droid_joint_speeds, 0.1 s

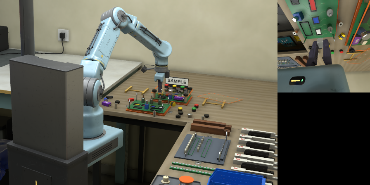R joints -19 49 -36 88 17 63 24, 637 -29 112, 1 0 -100, 94 35 1, 14. Torso joints 577. Base. Camera -1338 -1069 775, 82 49 -30, 52 -85 4

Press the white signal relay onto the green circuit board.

[0.07, 0.18, -0.01, 0.18, 0.39, -0.30, 0.08, 1.00, 0.008, 0.000, 0.000, 0.00]
